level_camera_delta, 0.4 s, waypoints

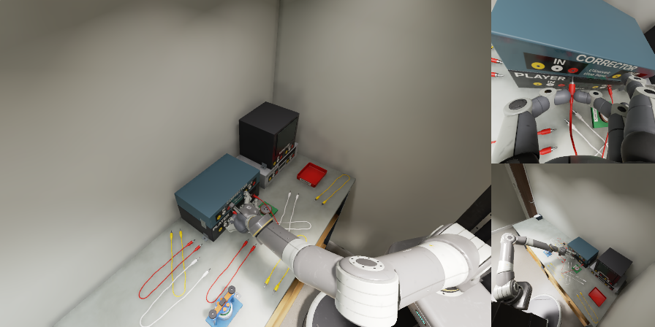R -44 881 656, -37 62 69, 66 -34 66, 4, tips 0 -16 159, 30 94 176, 0 11 161, -30 105 172. Base. Camera 1017, 0 67 75, 100 1 0

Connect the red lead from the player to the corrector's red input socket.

R499500503499501499496t500513492i500497502m500480487r500500499 B500500500
